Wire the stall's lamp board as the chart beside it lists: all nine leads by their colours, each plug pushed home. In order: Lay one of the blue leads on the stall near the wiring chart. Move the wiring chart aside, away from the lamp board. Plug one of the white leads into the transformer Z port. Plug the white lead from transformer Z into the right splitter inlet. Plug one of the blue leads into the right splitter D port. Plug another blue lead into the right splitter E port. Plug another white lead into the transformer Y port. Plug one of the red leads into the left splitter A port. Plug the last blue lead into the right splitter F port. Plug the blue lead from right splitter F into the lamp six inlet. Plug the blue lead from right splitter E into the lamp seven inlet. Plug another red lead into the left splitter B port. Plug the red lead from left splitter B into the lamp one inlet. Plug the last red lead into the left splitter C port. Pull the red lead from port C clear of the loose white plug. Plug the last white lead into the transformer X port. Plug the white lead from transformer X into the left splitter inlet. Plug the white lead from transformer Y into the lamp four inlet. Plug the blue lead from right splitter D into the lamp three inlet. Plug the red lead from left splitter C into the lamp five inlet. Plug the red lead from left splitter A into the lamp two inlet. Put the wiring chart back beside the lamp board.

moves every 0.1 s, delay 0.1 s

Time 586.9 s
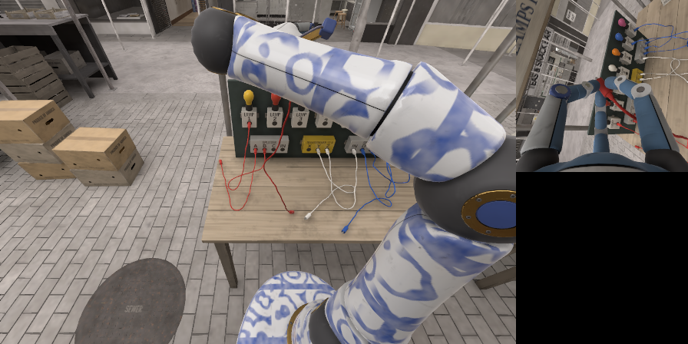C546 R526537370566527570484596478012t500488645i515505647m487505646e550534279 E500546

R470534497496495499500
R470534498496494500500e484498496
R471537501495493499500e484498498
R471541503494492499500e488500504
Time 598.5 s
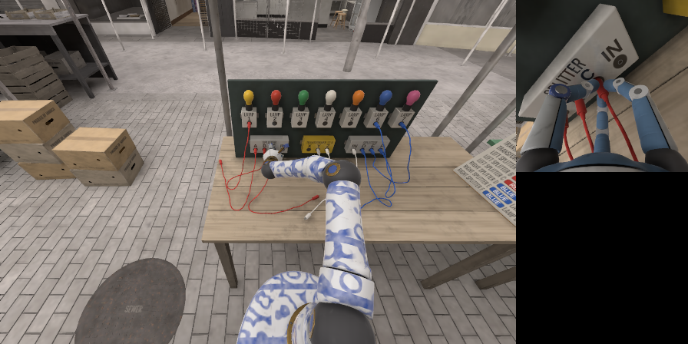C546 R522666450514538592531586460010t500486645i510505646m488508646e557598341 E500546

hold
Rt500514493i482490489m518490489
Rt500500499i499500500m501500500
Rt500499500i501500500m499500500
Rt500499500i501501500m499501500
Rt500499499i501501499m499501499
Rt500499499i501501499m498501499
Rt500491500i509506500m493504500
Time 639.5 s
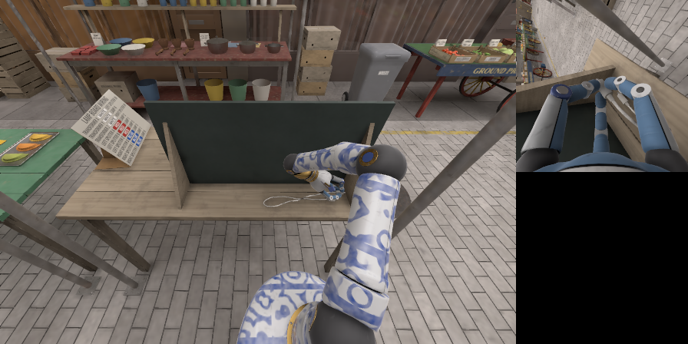C546 R585660379583556494444583504012t500488645i514505646m485506646e567575328 E500546

R493463499501495494500e494479489
R490453498502494493500e492473485
R491452498502494493500e490472483
R491452498502494493500e488473483
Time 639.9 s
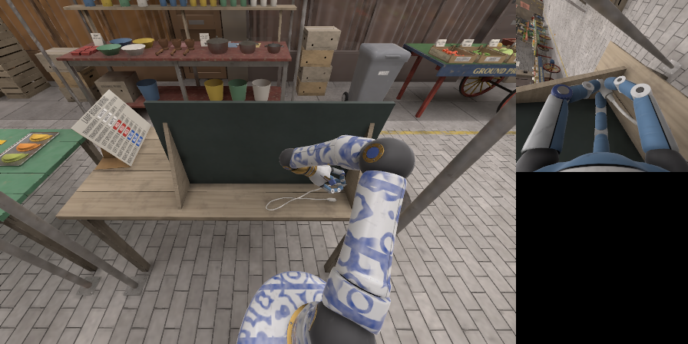C546 R581642378587549502451587502012t500489645i513505646m485506646e564565322 E500546

R491452498502495493500e488475482
R491452498502495493500e488476481
R491452499502494492500e488477481
R490453499502494492500e488478480
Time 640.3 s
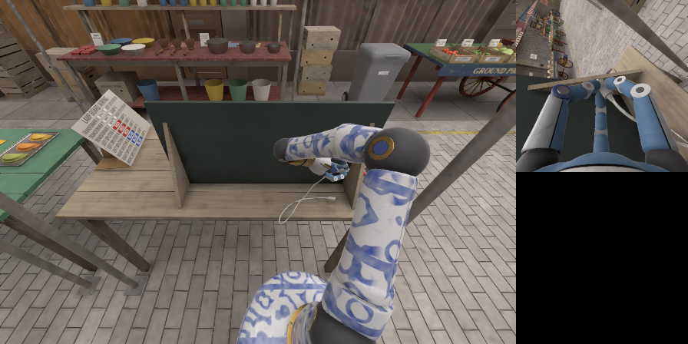C546 R578622378591540511460592501012t500489645i513505646m485506646e559554314 E500546

R491453499502494493500e488480479
R492453500501495493500
R493452502502495492500
R493452503502494492500
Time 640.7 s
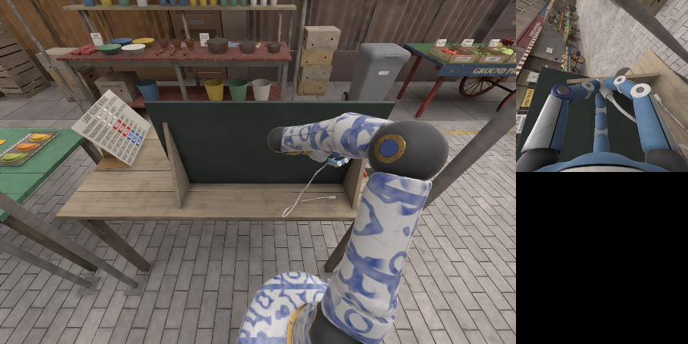C546 R574599378594528521471596501012t500489645i513505646m485506646e554546305 E500546

R493453503502494493500
R493453503502494493500
R493453504502494492500
R493453504502494492500e493489481
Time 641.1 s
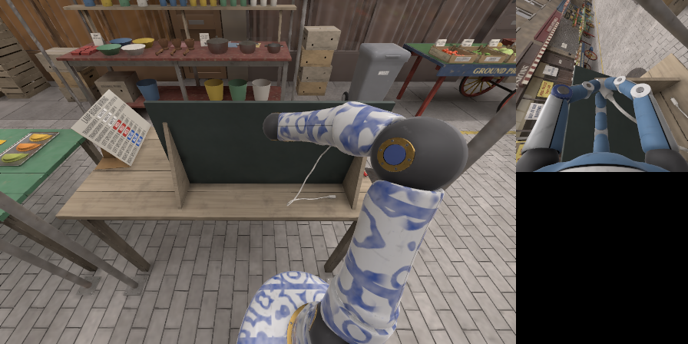C546 R571582380594520528479598501012t500489645i513505646m485506646e549540296 E500546

R493453503502494493500e493490481
R494453503503494493500e492491480
R493453503503494492500e491492480
R495455503502494493500e492493482
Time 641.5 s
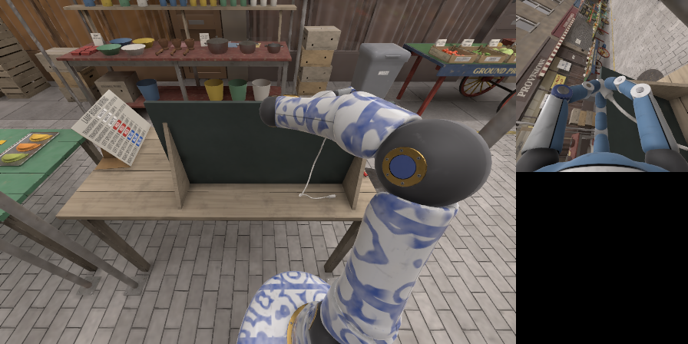C546 R568562381593509537489599502012t500489645i513505646m485506646e546537288 E500546

R497458504502494494500t500501499
R498459504502494494500
R498460504502495493500
R499459503502495493500
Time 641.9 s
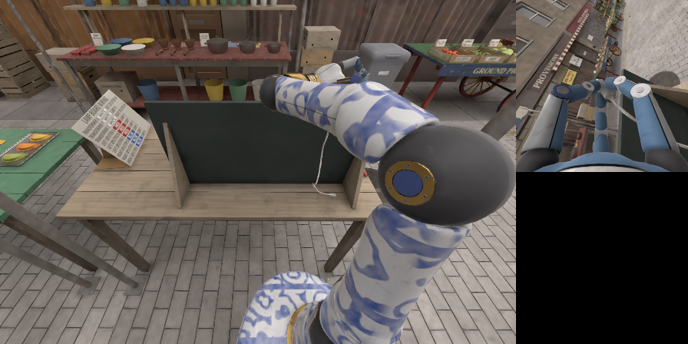C546 R567542383590499544499600504011t500489645i513505646m485506646e543534282 E500546

R499460504502495494500
R498459503502494494500
R498460504502494494500
R498459503502495494500
